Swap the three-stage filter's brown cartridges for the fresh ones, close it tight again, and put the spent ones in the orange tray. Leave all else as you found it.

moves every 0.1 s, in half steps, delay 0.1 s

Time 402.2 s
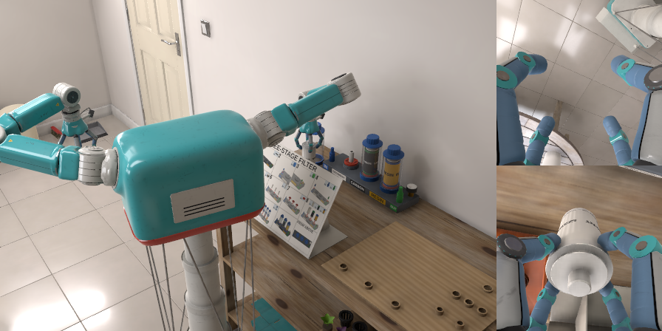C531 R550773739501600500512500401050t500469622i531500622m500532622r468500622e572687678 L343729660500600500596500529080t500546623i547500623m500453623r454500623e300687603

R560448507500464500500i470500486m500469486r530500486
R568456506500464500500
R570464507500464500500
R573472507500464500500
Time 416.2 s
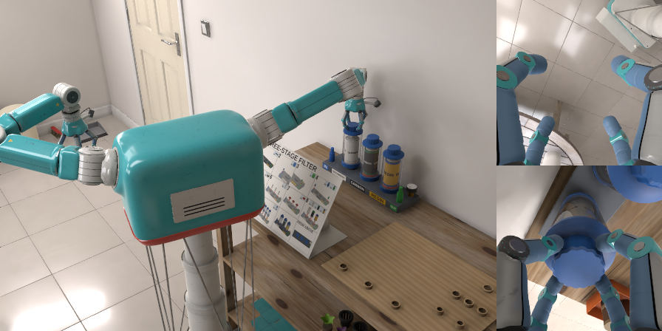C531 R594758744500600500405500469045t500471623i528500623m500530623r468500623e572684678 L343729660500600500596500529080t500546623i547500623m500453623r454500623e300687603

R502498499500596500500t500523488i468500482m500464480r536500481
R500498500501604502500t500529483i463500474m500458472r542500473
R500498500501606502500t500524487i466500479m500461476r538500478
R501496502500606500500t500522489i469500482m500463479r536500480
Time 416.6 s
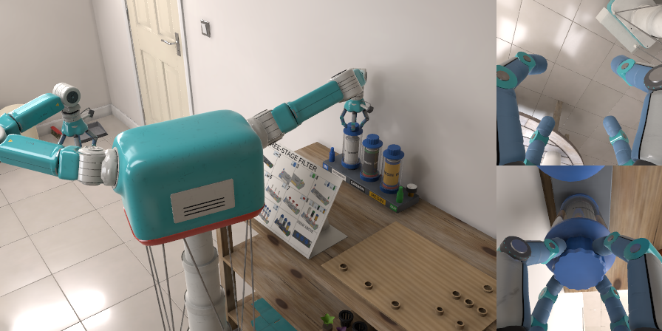C531 R594758744500600500410500543041t500475621i525500621m500529623r471500622e572684678 L343729660500600500596500529080t500546623i547500623m500453623r454500623e300687603

R501496502500604500500t500521489i470500482m500464479
R503496500500606500500t500521490i470500483m500464480r535500481
R504496502501600502500t500516493i477500489m500472487r528500488
R506496501500564500500t500506498i491500497m500490497r510500497
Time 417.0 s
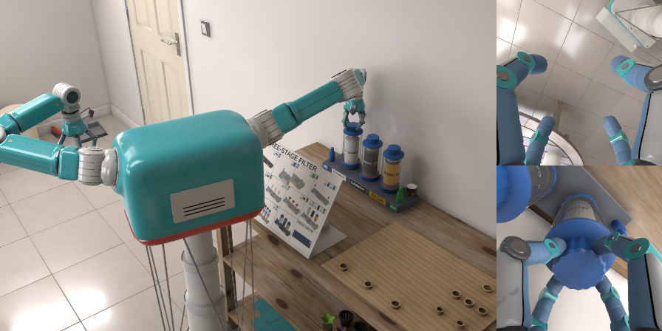C531 R593758744500600500465500594041t500474622i525500622m500529623r471500622e572684678 L343729660500600500596499529080t500546623i547500623m500453623r454500623e300687603

Rt500499500i501500500m500501500r499500500
R506496501500502500500t500498500i501500500m500502500r498500500
R504498499500490500500t500497500i502500500m500503500r497500500
R504498499502456499500t500497500i502500500m500503500r496500500
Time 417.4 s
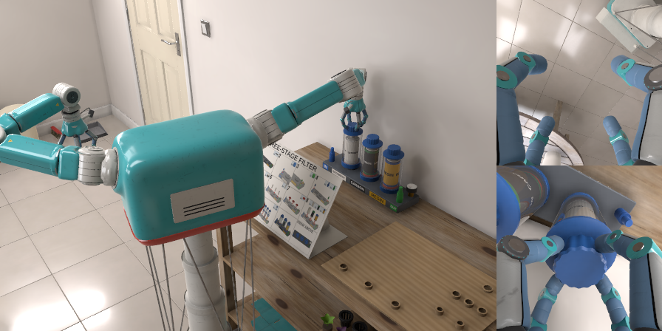C531 R594758744500600500472500596047t500471622i529500623m500532623r469500622e572685678 L343729660500600500596500529080t500546623i547500623m500453623r454500623e300687603

R503498498502420499500t500495500i506500500m500504500
R502498499500406500500t500495501i506500500
R500498500500404500500i505500500r498500501
R499498498499404498500t500498501
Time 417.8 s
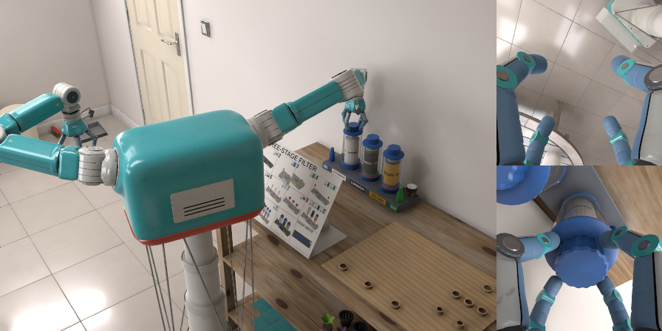C531 R594758744500600500420500559056t500466623i535500623m500535623r465500623e572685678 L343729660500600500596500529080t500546623i547500623m500453623r454500623e300687603

R500496497499406498500i501500500
R500496497500404500500t500499500
R502498499500404500500
R500498500502406499500
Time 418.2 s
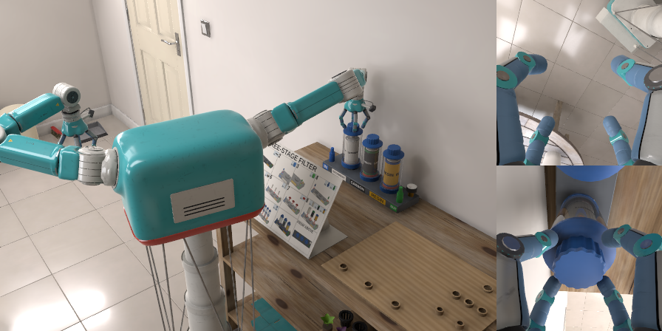C531 R594758744500600500400500491057t500465623i536500623m500535623r464500623e572685678 L343729660500600500596500529080t500546623i547500623m500453623r454500623e300687603

R500498500502412499500t500504500i497500501m500496500r505500500
R500498497500444500500t500505500i491500501m500495500
R500498497500478500500t500505500i496500500m500495500r506500500
R500498500500498500500t500505500i494500500m500495500r506500500
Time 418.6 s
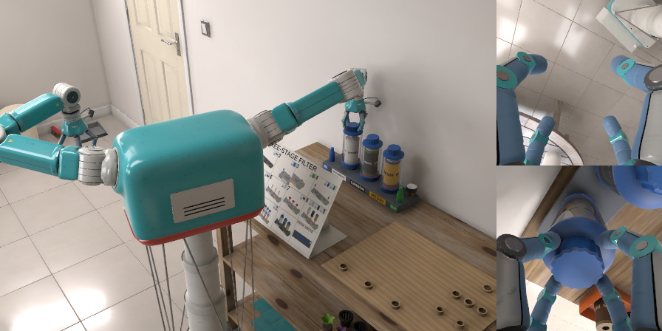C531 R594758744500600500413500450049t500469623i531500624m500531623r468500624e573685677 L343729660500600500596500529080t500546623i547500623m500453623r454500623e300687603

R500498500500510500500t500501500i498500499m500499500r502500499
R502498499500530500500t500508497i486500495m500487496r514500495
R502498499500552500500t500518492i473500487m500473488r527500487
R502496499500576500500t500525487i465500479m500464479r537500479
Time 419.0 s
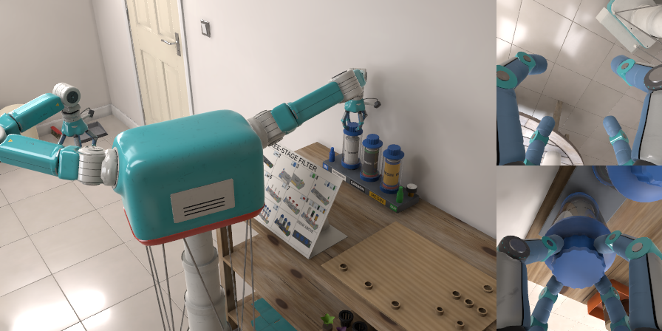C531 R594758744500600500405500470042t500473622i526500622m500528623r471500622e572685678 L343729660500600500596500529080t500546623i547500623m500453623r454500623e300687603

R502496499500596500500i466500480m500466480
R503496498500602500500i467500481r535500481
R503496498500604500500t500522489m500467481r534500481
R503496498501606502500e497492502
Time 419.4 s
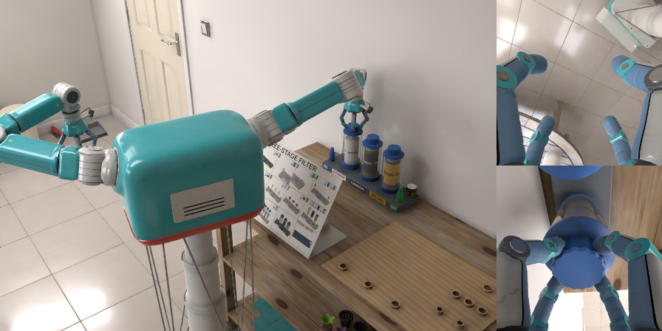C531 R594759744500600500410500543041t500474622i526500622m500528622r472500622e572685678 L343729660500600500596500529080t500546623i547500623m500453623r454500623e300687603

R503496498501606502500
R504496499500606500500
R504496499500598500500t500517492i474500487m500474487r527500487
R505496496500562500500t500506498i490500497m500490497r510500497
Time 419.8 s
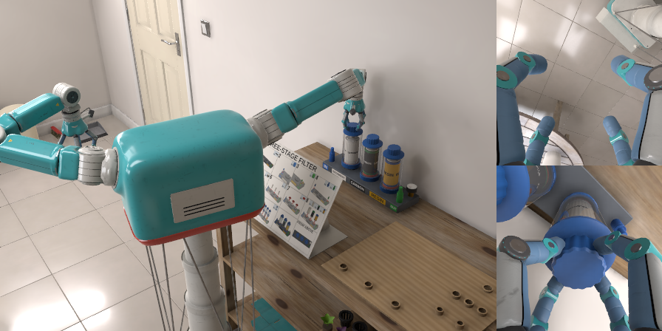C531 R593759744500600500465500594041t500473622i526500622m500528622r472500622e572684678 L343729660500600500596500529080t500546623i547500623m500453623r454500623e300687603

R505496496500524500500t500499500i501500500m500501500r499500500
R505496496500502500500t500498500i502500500m500502500r498500500
R505496496500496500500t500497500i502500500m500503500r497500500
R503496498500496500500t500496500i503500500m500503500r496500500
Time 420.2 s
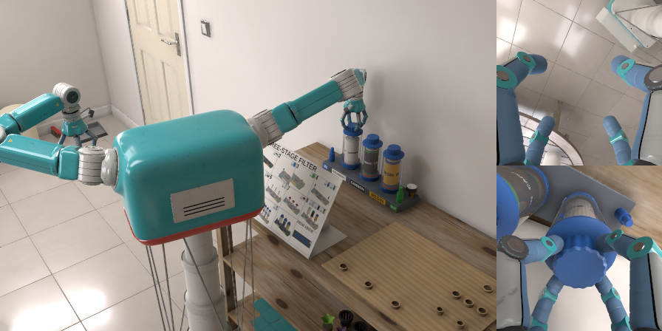C531 R594758744500600500474500596047t500471622i530500623m500531623r470500622e572684678 L343729660500600500596500529080t500546623i547500623m500453623r454500623e300687603

R502498499t500495501i505500500m500504500r496500500
Rt500496501i506500500m500504500r496500500
Rt500497501i504500500
R500498500500492500500m500501500
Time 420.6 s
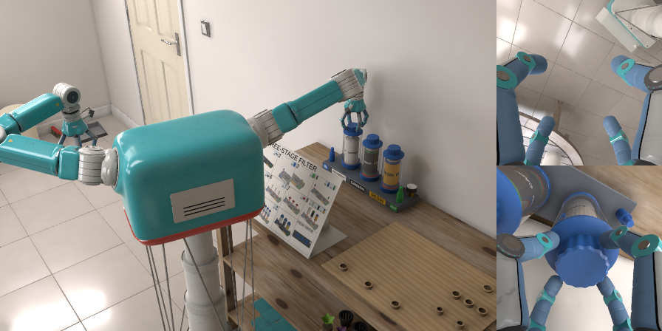C531 R594758744500600500473500596056t500466623i535500623m500535623r465500623e572684678 L343729660500600500596500529080t500546623i547500623m500453623r454500623e300687603

R500498500500460500500
R500498497500424500500t500499500
R500498497500408500500
R500496500502406499500
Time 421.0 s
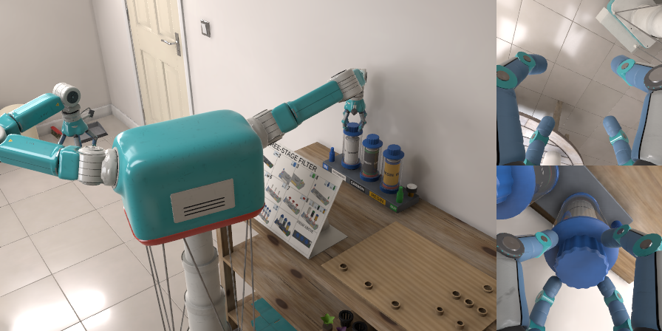C531 R594758744500600500432500573058t500465623i536500623m500536623r465500623e572685678 L343729660500600500596500529080t500546623i547500623m500453623r454500623e300687603

R500496500502404499500
R502498499500404500500
R500498497499404498500
R499498498499406498500
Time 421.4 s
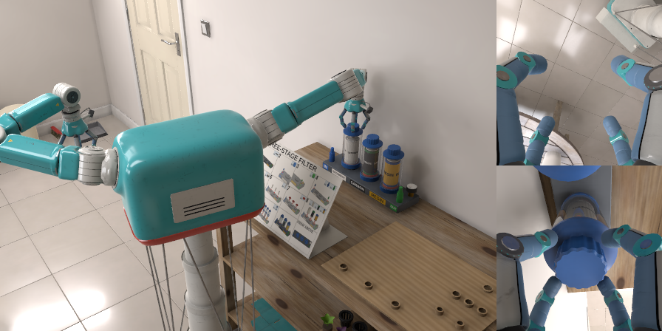C531 R594758744500600500400500510058t500464623i536500623m500536623r465500623e572685678 L343729660500600500596500529080t500546623i547500623m500453623r454500623e300687603

R500496500500406500500
R502498499500412500500t500504500i497500500m500496500r503500500
R502498499500444500500t500505500i496500500r504500500
R500498500500478500500t500505500m500495500
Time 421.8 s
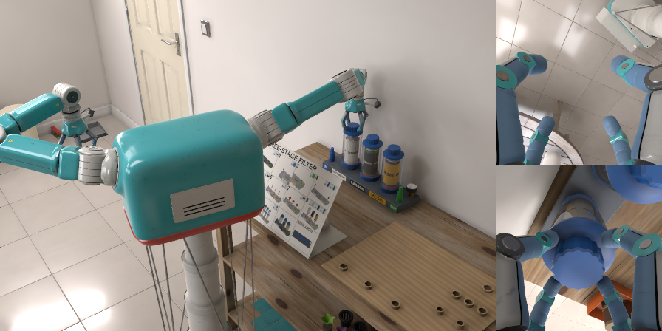C531 R594758744500600500412500453052t500468623i534500623m500533623r466500623e572685678 L343729660500600500596500529080t500546623i547500623m500453623r454500623e300687603

R499498498500498500500t500505500i496500500m500496500r504500500
R500498497500510500500t500504500i496500500m500496500r504500500
R502498499500530500500i496500500m500496500
R502498499500552500500t500501500i499500500m500499500r500500501
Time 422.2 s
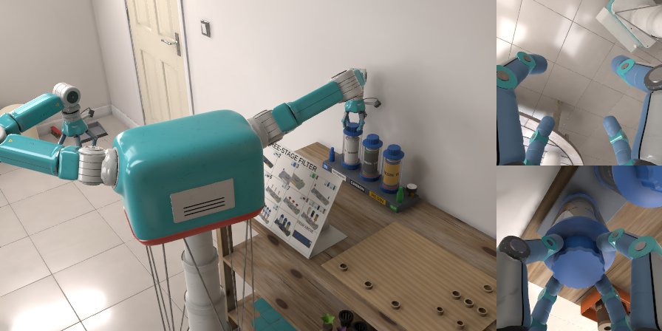C531 R594758744500600500408500460045t500471623i529500623m500530623r469500623e572685678 L343729660500600500596500529080t500546623i547500623m500453623r454500623e300687603

R500498497500576500500t500513495i484500494m500482493r518500494
R502498499500594500500t500525488i469500484m500466482r534500483
R502498499501604502500t500528485i465500479m500462477r539500477
R502496499501606502500t500524487i469500483m500465480r535500480
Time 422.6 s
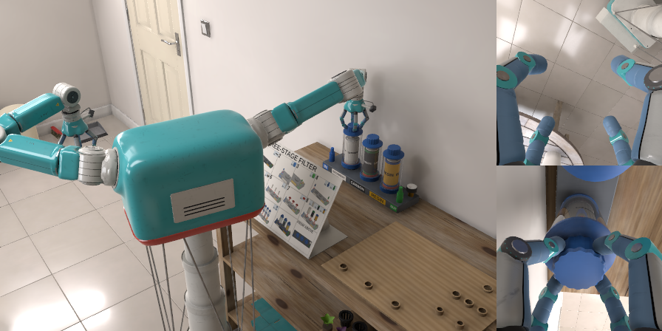C531 R594759744500600500403500525041t500474622i525500621m500528622r471500623e572685678 L343729660500600500596500529080t500546623i547500623m500453623r454500623e300687603

R502496499500604500500t500522489i473500486m500468483r532500483
R503496500500604500500t500520490i475500487m500469484r530500485
R503496500500604500500t500519491i476500488m500470485r529500486
R504496499500598500500t500514494i481500492m500477491r522500491
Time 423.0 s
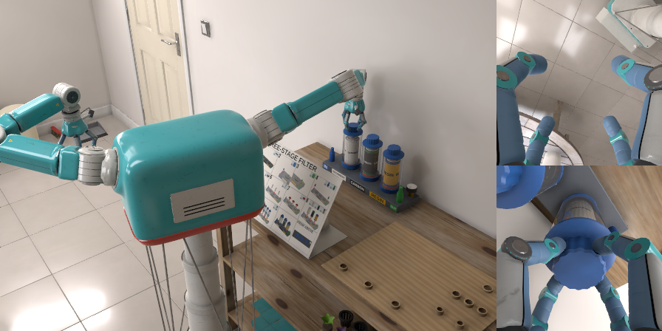C531 R593759744500600500449500586041t500474622i526500622m500529623r471500623e572685678 L343729660500600500596499529080t500546623i547500623m500453623r454500623e300687603

R504496499500564500500t500505498i493500498m500492498r508500498
Rt500499500i501500500m500501500r499500500
R506496498502502499500t500498500i501500500m500502500r498500500
R506498498502490499500t500498500i502500500m500503500r497500500
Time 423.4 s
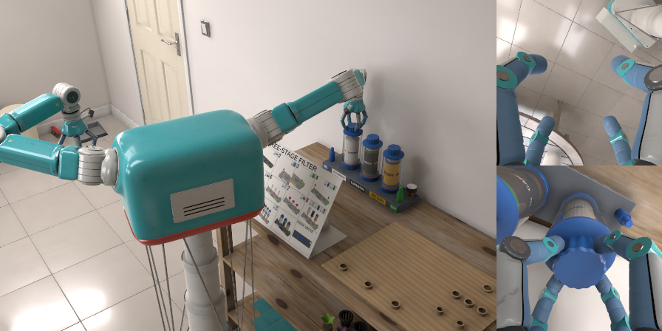C531 R594759744500600500475500597046t500472623i529500622m500531623r469500623e572685678 L343729660500600500596500529080t500546623i547500623m500453623r454500623e300687603

R504498499500456500500t500497500i503500500m500503500r496500500
R502498499500422500500t500494500i505500500m500505500r496500500
R500498500500408500500i506500500m500503500
R500498500499404498500
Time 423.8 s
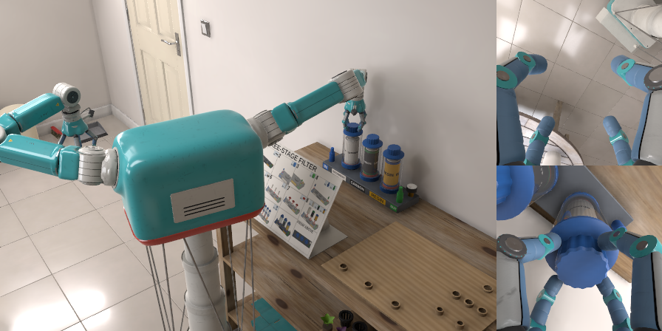C531 R594759744500600500433500574055t500466623i534500622m500535623r465500623e572685678 L343729660500600500596500529080t500546623i547500623m500453623r454500623e300687603

R499498498499404498500t500498500i502500500
R500498497500404500500i500500501e497494500
R502496499502406499500
R500496500502406499500
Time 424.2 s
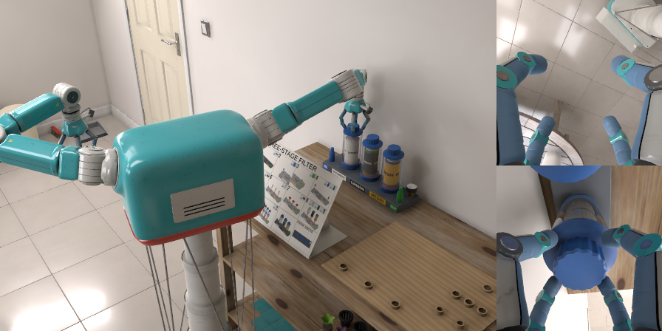C531 R594759744500600500401500511057t500465623i536500623m500535623r465500623e572685678 L343729660500600500596500529080t500546623i547500623m500453623r454500623e300687603

R500498497500404500500
R500498500500410500500t500503501i496500500m500496500r504500500
R500498500500444500500t500504501i495500500m500495500r505500500
R500498500500480500500t500504500i494500500m500495500
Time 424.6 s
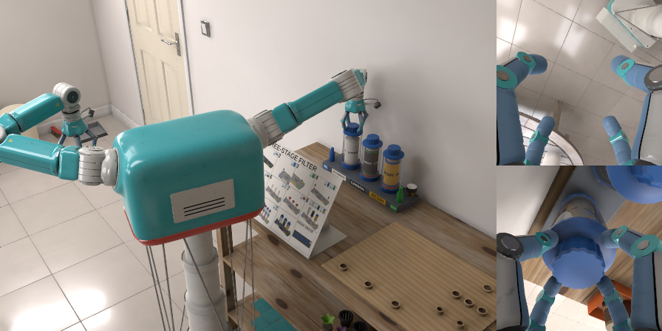C531 R594759744500600500412500453053t500467623i533500623m500533623r467500623e572685678 L343729660500600500596500529080t500546623i547500623m500453623r454500623e300687603

R500498497500500500500t500505500i494500500m500495500r505500500
R500498497500510500500t500505500m500495500r505500500
R502498499500528500500t500504499i494500498m500494498r506500498
R502498499500550500500t500512495i482500492m500481492r520500492
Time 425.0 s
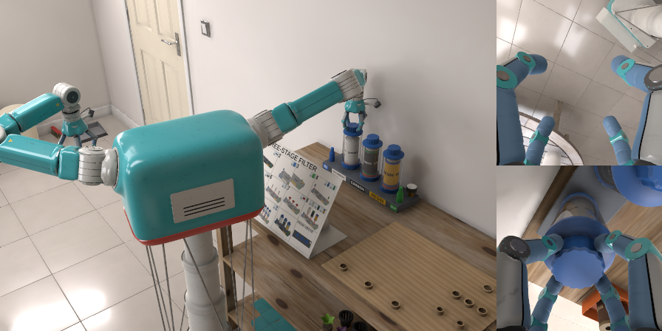C531 R594759744500600500408500461045t500471623i528500623m500529623r470500623e572685678 L343729660500600500596500529080t500546623i547500623m500453623r454500623e300687603

R502498499500576500500t500520490i471500485m500471485r530500485
R502496499500596500500t500519491i473500486
R503496498500602500500t500519491i472500485m500470485r530500485
R503496498500604500500t500520491i471500484m500469484r531500484
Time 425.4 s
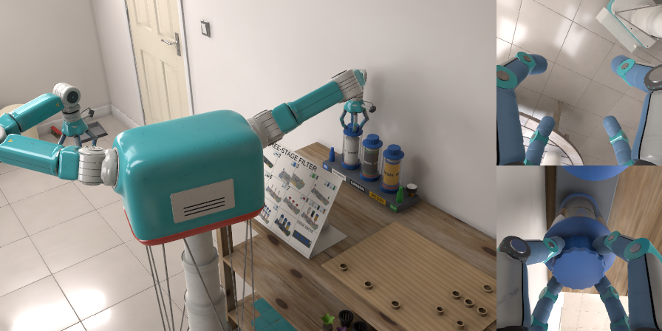C531 R594759744500600500403500525041t500473622i526500622m500528622r471500622e572685678 L343729660500600500596500529080t500546623i547500623m500453623r454500623e300687603

R503496498500606500500t500520490i470500483m500469483
R504496499500606500500
R504496499501604502500i470500484
R506496498501598502500t500515493i477500489m500476489r524500489
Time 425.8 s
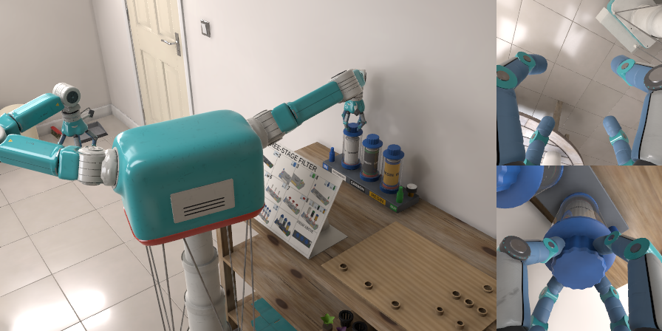C531 R593759744500600500450500586041t500473622i526500622m500528622r472500622e572685678 L343729660500600500596499529080t500546623i547500623m500453623r454500623e300687603

R506496498500562500500t500505498i491500497m500491497r509500497
Rt500499500i501500500m500501500r499500500
Rt500498500i502500500m500502500r498500500
R505496496500490500500t500497500i502500500m500503500r497500500
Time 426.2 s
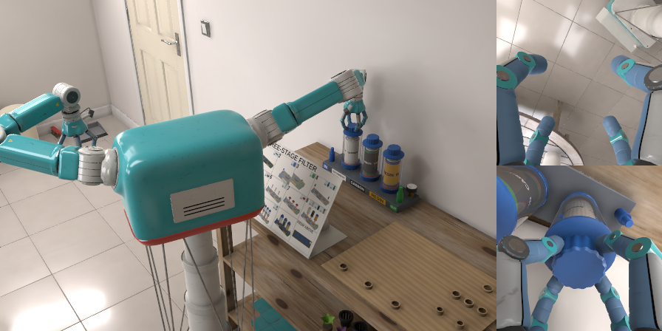C531 R594759744500600500475500597045t500471622i529500623m500530623r470500622e572685678 L343729660500600500596500529080t500546623i547500623m500453623r454500623e300687603

R503496498500456500500t500496500i503500500m500503500r496500500
R502498499502422499500t500495500i505500500m500505500r496500500
R500498497502408499500t500496501i506500500m500505500r496500501
R499498498499404498500t500497501i504500501m500503501
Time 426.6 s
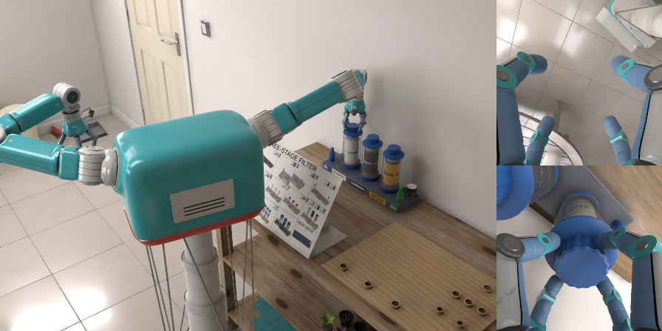C531 R594759744500600501433500574055t500466622i534500623m500535623r466500623e572685677 L343729660500600500596500529080t500546623i547500623m500453623r454500623e300687603

R500498500499404498500i502500500
R500498500500406500500
R500496500500406500500m500499500
R500498497500406500500
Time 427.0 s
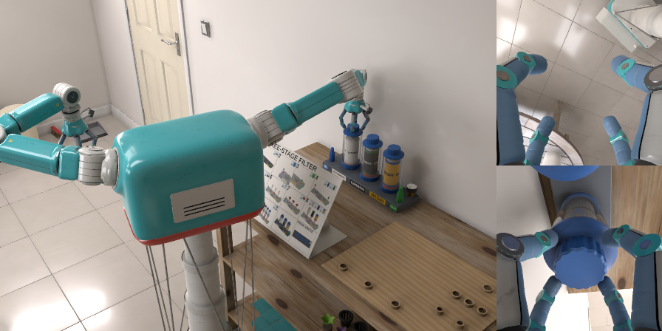C531 R594759744500600500401500512058t500465623i536500623m500536624r465500623e572685678 L343729660500600500596500529080t500546623i547500623m500453623r454500623e300687603

R500498497500404500500e497494502
R500498500502412499500t500504500i496500500m500495500r504500500
R498496501502446499500t500505500r505500500
R500498497499480498500t500505500i495500500m500494500r505500500
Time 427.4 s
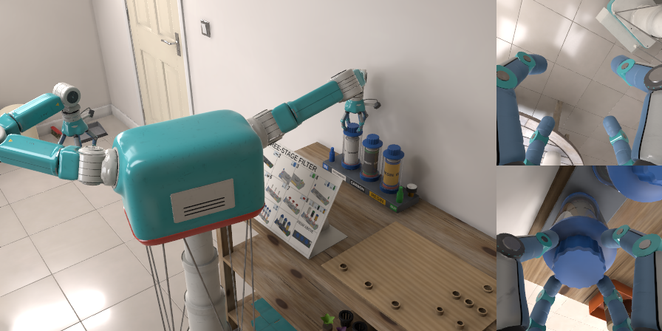C531 R594759744500600500411500454052t500468623i533500623m500533623r467500623e572685678 L343729660500600500596500529080t500546623i547500623m500453623r454500623e300687603

R502498499500498500500t500505500i496500500m500494500r505500500
R502498499500508500500t500504500i496500500r501500500
R502498499500530500500i496500500m500499500
R502498499500552500500t500512496i484500495m500482493r519500493
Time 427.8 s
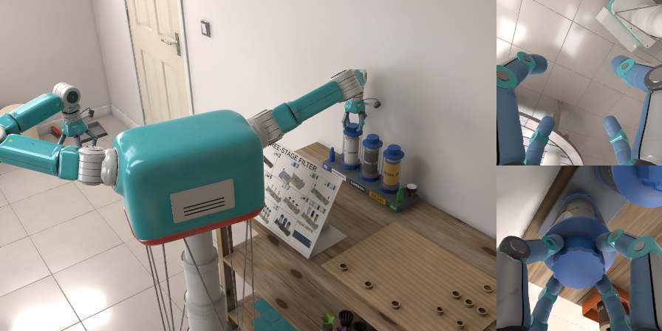C531 R594759744500600500408500462045t500471623i529500623m500530624r469500624e572685678 L343729660500600500596500529080t500546623i547500623m500453623r454500623e300687603

R502498499501576502500t500522489i471500485m500467482r534500483
R500498497501594502500t500524487i469500482m500464479r536500480
R502496499500602500500t500520490i474500486m500469483r531500484
R502496499500604500500t500518492i476500489m500471486r529500487
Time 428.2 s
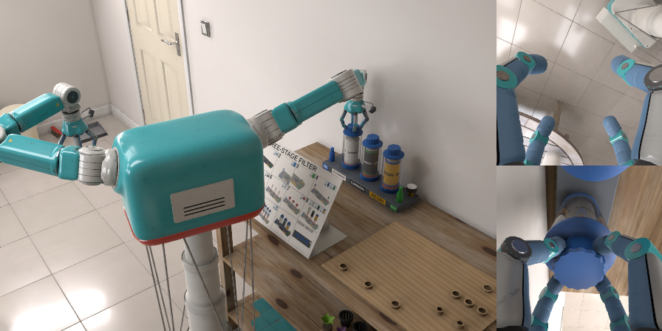C531 R594759744500600500403500525041t500474622i526500622m500528623r471500623e572685678 L343729660500600500596500529080t500546623i547500623m500453623r454500623e300687603

R502496499501604502500t500517492i477500489r528500487
R502496499501604502500m500472486r527500487
R504496499500604500500m500472487
R504496499500596500500
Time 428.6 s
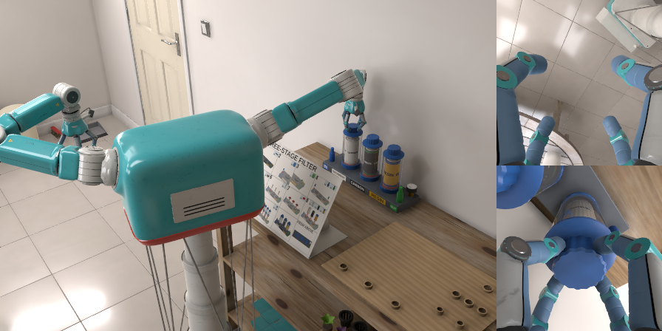C531 R594759744500600500449500586041t500474622i526500622m500528623r471500623e572685678 L343729660500600500596500529080t500546623i547500623m500453623r454500623e300687603

R504496499500562500500m500471486
hold
hold
hold
